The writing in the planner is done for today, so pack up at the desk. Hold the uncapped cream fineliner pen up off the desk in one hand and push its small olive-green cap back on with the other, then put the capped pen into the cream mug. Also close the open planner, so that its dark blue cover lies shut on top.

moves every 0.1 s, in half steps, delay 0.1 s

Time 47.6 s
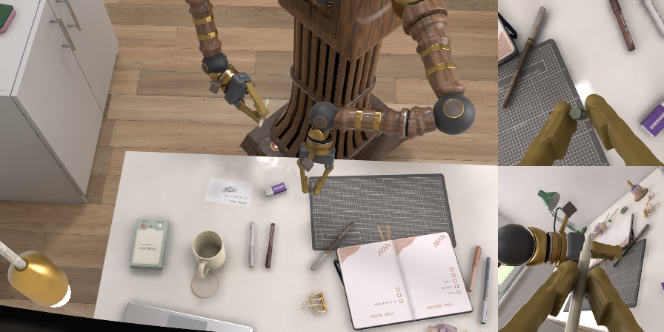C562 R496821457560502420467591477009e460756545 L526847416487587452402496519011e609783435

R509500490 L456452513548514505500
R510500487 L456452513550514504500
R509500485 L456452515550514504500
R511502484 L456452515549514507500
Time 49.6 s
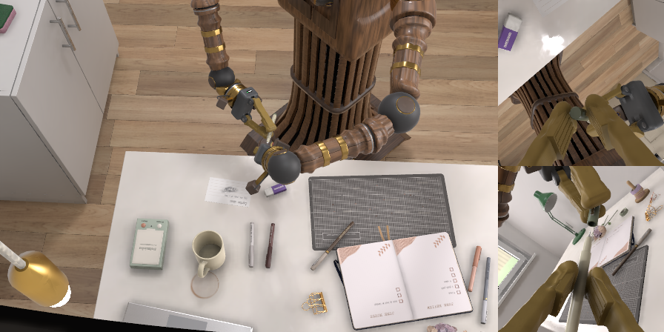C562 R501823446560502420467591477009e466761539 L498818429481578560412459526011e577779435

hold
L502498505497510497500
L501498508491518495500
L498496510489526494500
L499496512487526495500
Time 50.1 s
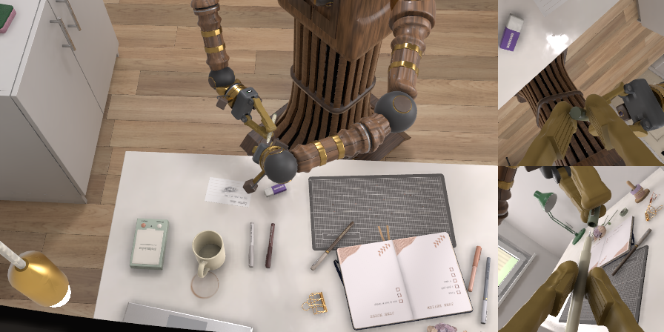C562 R501823446560502420467591477009e466761539 L497818429488580558414462534011e574777435

hold
L503498507495510498500
hold
hold
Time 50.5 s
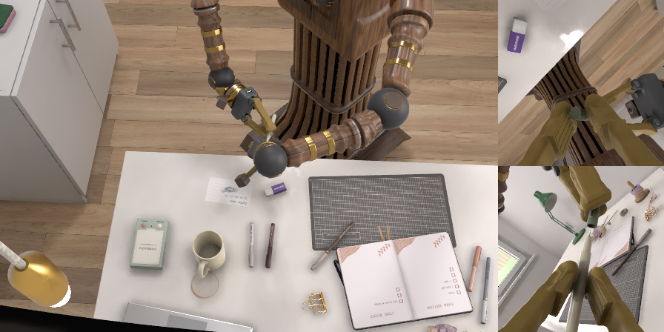C562 R501823446560502420467591477009e466761539 L497818429494583556416465542011e570776436

hold
L505500511
L505502517
L507502521
L508504523
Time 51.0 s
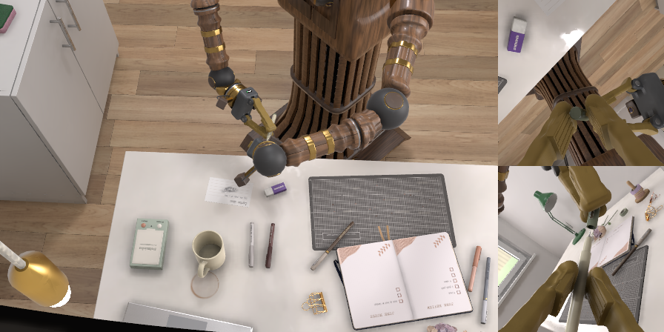C562 R501823446560502420467591477009e466761539 L497818431494583556416465542011e571776436

L508504523
L508504523
L505502517
hold
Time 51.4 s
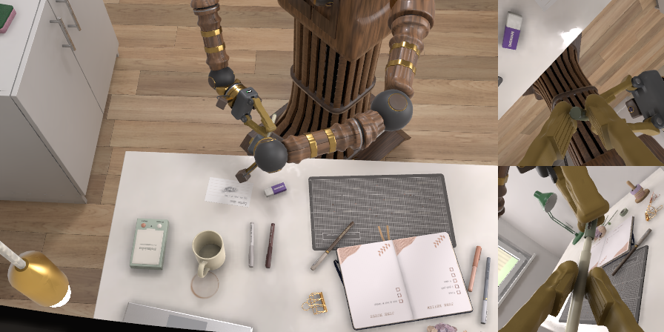C562 R501823446560502420467591477009e466761539 L498819433494583556416465542011e573777435

hold
hold
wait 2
L505500506
L505500511
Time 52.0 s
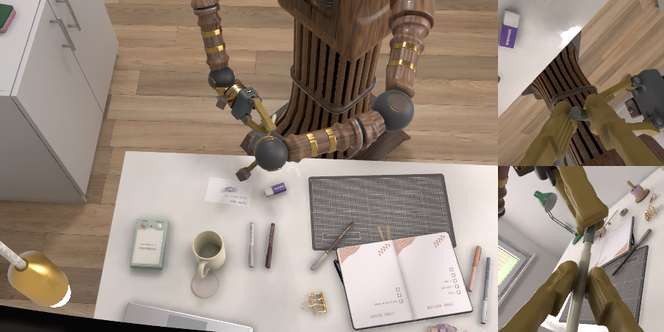C562 R501823446560502420467591477009e466761539 L498819434494583556416465542011e573777435

L506502513
L506502513
L506502513
L506500513
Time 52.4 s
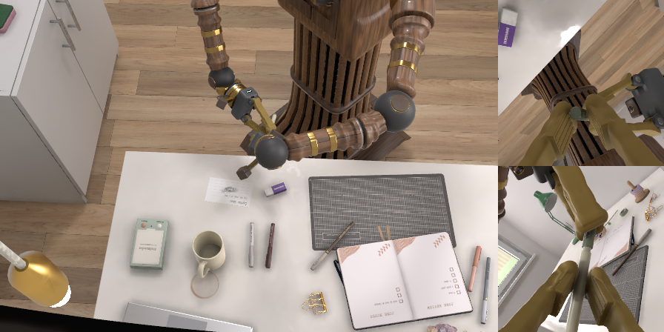C562 R501823446560502420467591477009e466761539 L498820436494583556416465542011e574778435

L507500515
L505502515
L505502517
L505504517
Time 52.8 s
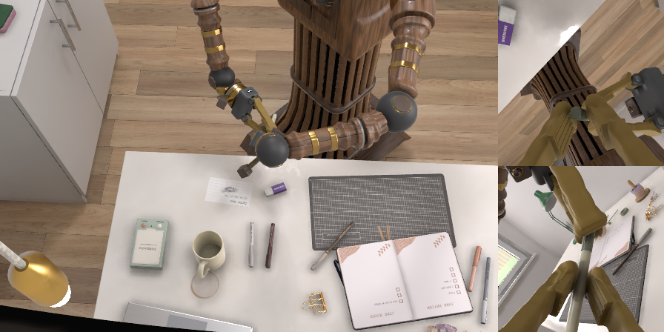C562 R501823446560502420467591477008e466761539 L498820437493583556416465542011e576778435

L506504519
L505504522
L506504524
R504498505500500500500 L504498505500500500500
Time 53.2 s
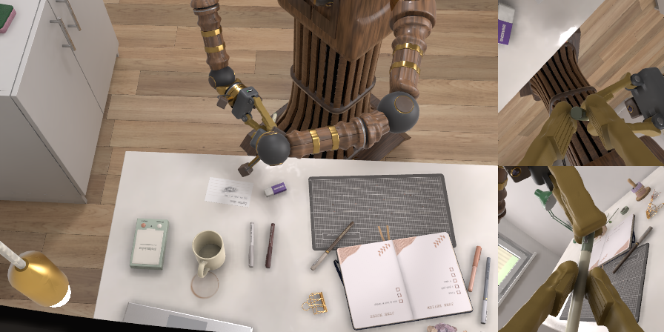C562 R502824447561502421467591477008e466761539 L498820437493583555416465542011e576778435

R503496503
hold
R502498504
L503500503
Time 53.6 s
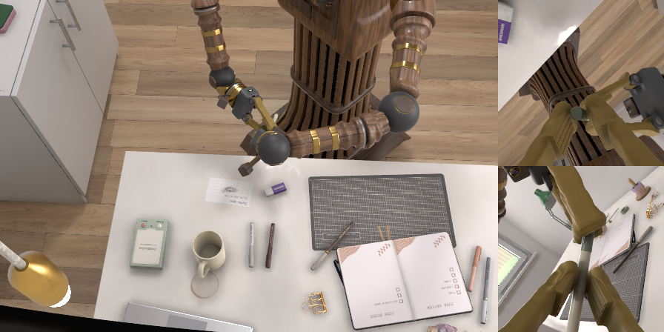C562 R502824447561502421467591477008e466761539 L498820438493583556416465541011e577778435

hold
L503500503500502500500
L503500501
hold
L502498499
hold
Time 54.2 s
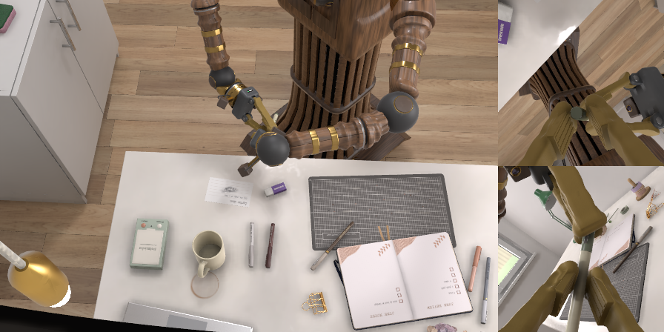C562 R502824447561502421467591477008e466761539 L498820437493582556416464542011e576778435

hold
hold
L503500503
R502498505500500500524 L504500505
hold
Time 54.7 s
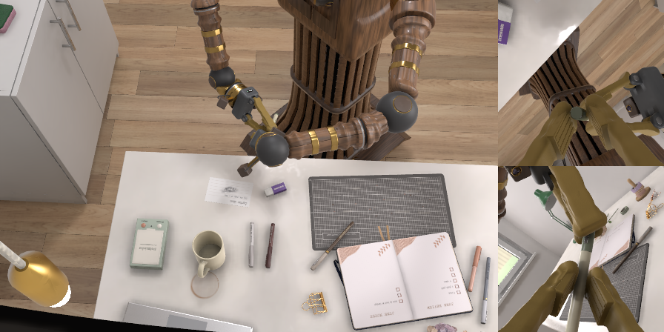C562 R502824447561502421467591477008e466761539 L498820437493582556416465542011e576778435

hold
hold
R501498506 L502498505500500500500
R492498517
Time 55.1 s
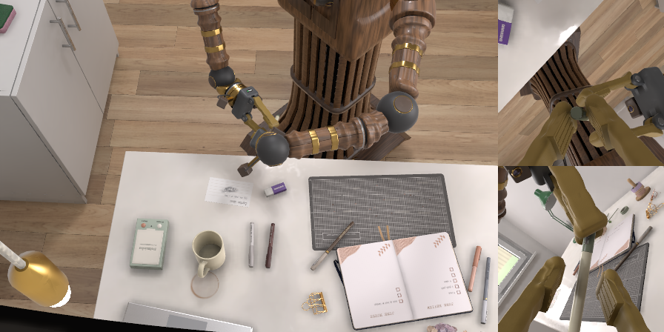C562 R501824447561502421467591477032e466761539 L498821437493583556416465542011e576778435

R483496530
R472496545
R462496556 L502496499498500501500
R456494568 L492494482488500503500
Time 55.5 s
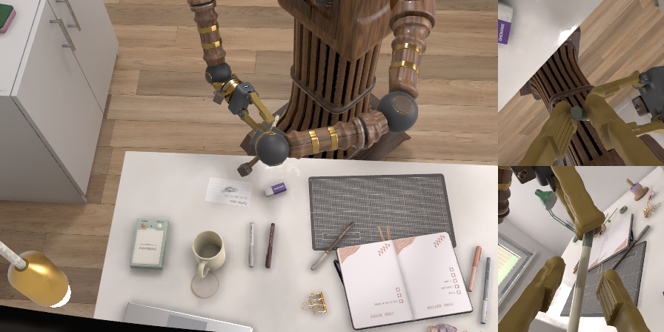C562 R497823453561502420467591477032e462759542 L498821438493583556416465542011e576778435

R451492577 L479490459477498508500
R445488583 L468486438464498512500
R443488589 L461484423456498515500
R440486592e455494551 L458482416451498517500
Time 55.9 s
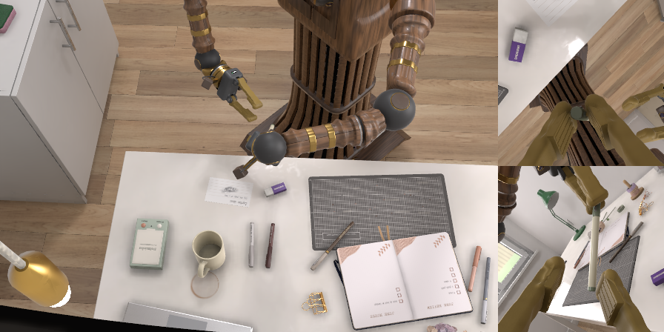C562 R489822465560502420466591477032e456754549 L493819429489590542418468547011e573774435

R441486594 L455480415451498517500
R441486594 L455480413449498518500
R442486596 L454480411449498518500
R441486594 L456480410449496518500
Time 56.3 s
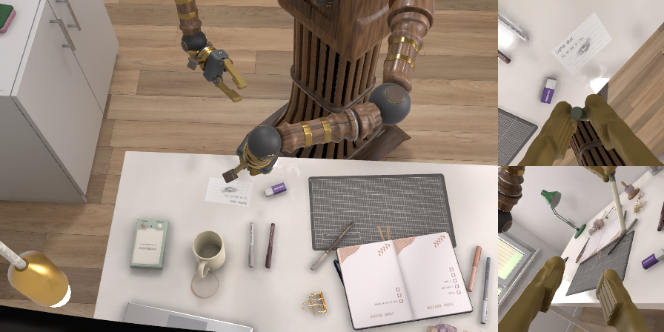C562 R479820480560502420467591477032e449750559 L485816414479596517420473554011e570770436

R441486594 L456482410449496518500
R441486594 L457482412449496518500
R442488596 L455484413449498518500
R441486594 L455486413449498518500
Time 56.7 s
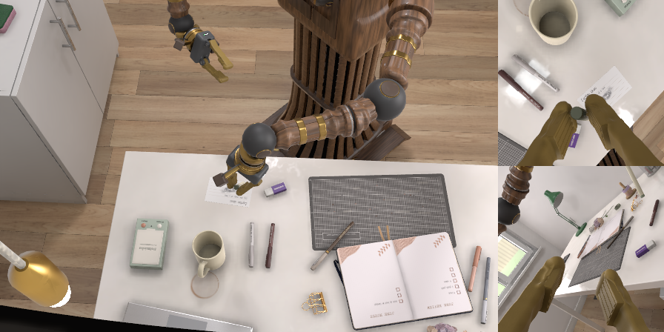C562 R469818495560502420467591477032e445746569 L478814399470595490422481559011e567767437

R443488593 L457490414448498516500
R445486588 L457494414449498518500
R451490581 L459496418451498517500
R461490565 L463498427455498516500
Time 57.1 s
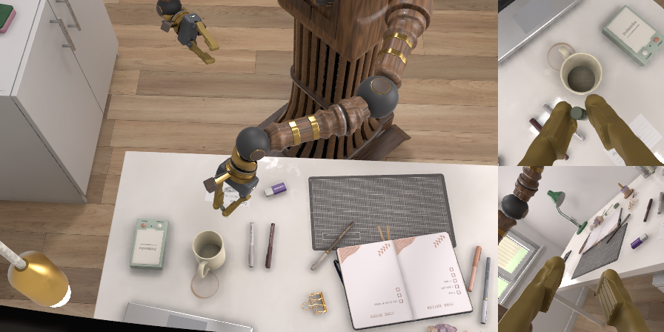C562 R460816509560502420467591477032e442743578 L470813385462586466422490562011e562767438

R471492548 L470498441462498513500
R484494529 L484498463474500510500
L495498485
L504498500493500503500
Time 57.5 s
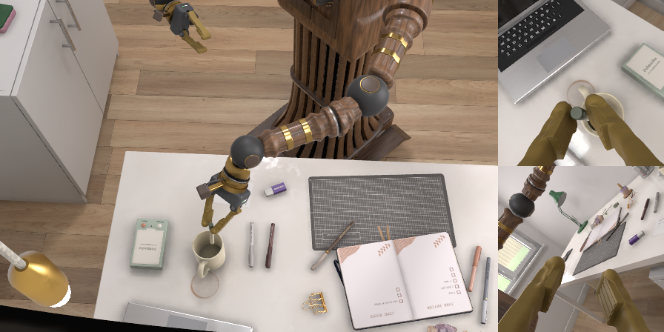C562 R456816515561502420467592477032e441742582 L465813376457576452422496563011e559769440

hold
hold
hold
hold
L508516508
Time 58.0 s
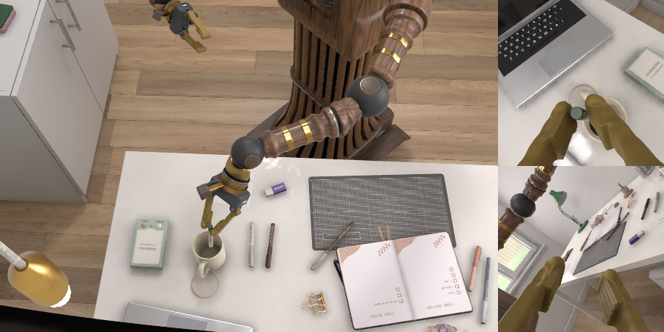C562 R456816515561502421467591477032e441742582 L465813376457576451422497563011e559769440

L508536508
L508558508
L508570508
L509576509
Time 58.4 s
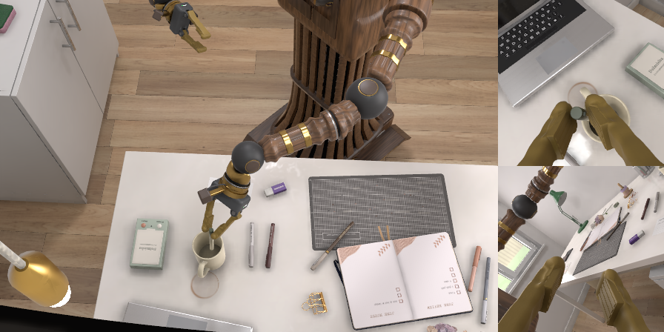C562 R456816515561502421467591477032e441742582 L465820376457576451422497563011e559771440

L509576511
L512572512
L512564512500500500500
L511550510
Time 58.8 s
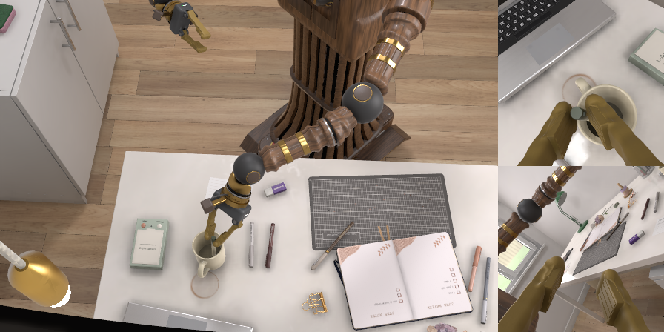C562 R456816515561502421467591477032e441742582 L465834375457576451422496563011e557778442

L510536513500500500510
R502500504
L512504512
hold
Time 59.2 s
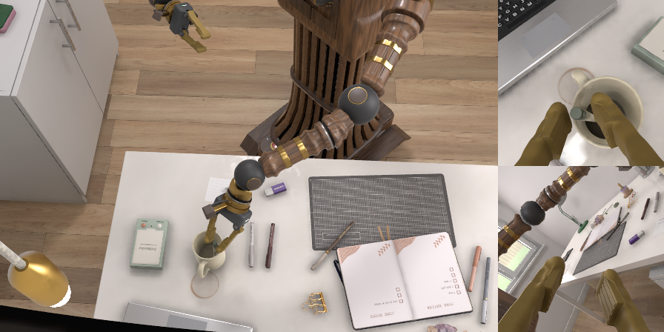C562 R456816515561502421467591477032e441742582 L465839376457576451422496563021e555781443

hold
L510494513
hold
hold
hold
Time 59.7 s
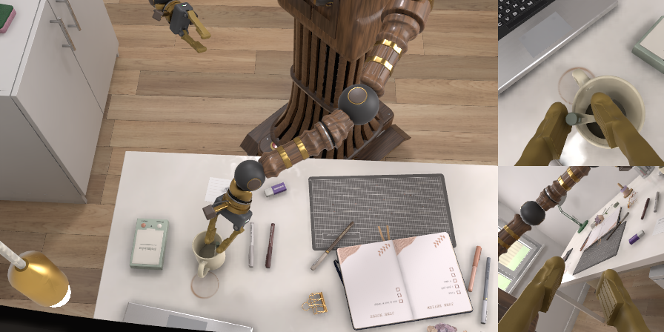C562 R456816515561502421467591477032e441742582 L465839375457576451422496563021e555781443

hold
L510492513
hold
hold
L513476514
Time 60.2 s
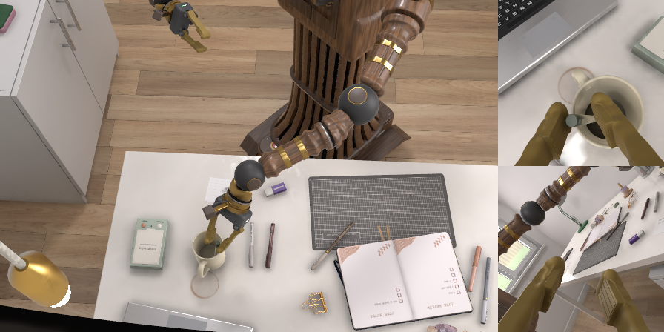C562 R456816515561502421467591477032e441742582 L465839376457576451422496563021e555781443

L514460518e483500510
L517444519e489496505
L516436521e491490504
L521426523
